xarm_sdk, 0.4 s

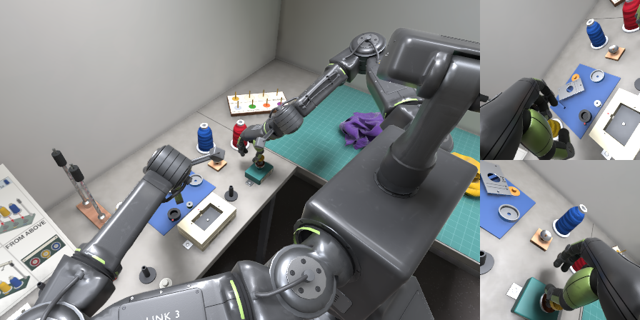R 440 -107 85, 0 0 -100, 99 13 0, 32, tips 21 27 124, 24 74 126, 6 75 125, -10 40 66, -21 39 60. L 417 197 190, 0 1 -100, -95 30 0, 25, tips 17 -20 106, 17 -75 107, 6 -44 74, -10 -40 66, -21 -39 60. Base. Camera -17 401 782, 49 -49 -73, -69 -72 2
right.set_servo_cartesian([439.9, -107.5, 85.3, -179.9, 0.1, 97.5])
right.set_gripper_position(285)
right.move_thumb(21.3, 27.1, 123.7)
right.move_index(23.9, 73.9, 125.6)
right.move_middle(6.1, 74.5, 125.1)
right.move_ring(-9.6, 40.0, 65.7)
right.move_little(-21.4, 38.9, 59.5)
left.set_servo_cartesian([417.2, 196.8, 190.5, -180.0, 0.6, -107.4])
left.set_gripper_position(218)
left.move_thumb(16.6, -19.7, 106.2)
left.move_index(16.6, -74.8, 107.1)
left.move_middle(6.0, -43.8, 74.1)
left.move_ring(-9.7, -40.5, 66.1)
left.move_little(-21.2, -38.8, 59.7)
base.move(0.0, 0.0, 0.0)

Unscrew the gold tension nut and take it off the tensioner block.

right.set_servo_cartesian([428.6, -124.7, 85.1, -179.8, 0.1, 90.2])
right.set_gripper_position(375)
right.move_thumb(17.0, 16.5, 124.3)
right.move_index(23.9, 74.4, 125.7)
right.move_middle(6.2, 74.9, 125.1)
right.move_ring(-9.6, 40.0, 65.8)
right.move_little(-21.2, 38.9, 59.6)
left.set_servo_cartesian([417.4, 196.1, 190.7, -179.9, 0.6, -107.4])
left.set_gripper_position(217)
left.move_thumb(16.0, -19.1, 106.1)
left.move_index(16.6, -74.9, 107.2)
left.move_middle(6.0, -43.8, 74.2)
left.move_ring(-9.8, -40.5, 66.3)
left.move_little(-20.5, -38.7, 59.3)
base.move(-0.1, 0.0, 0.0)
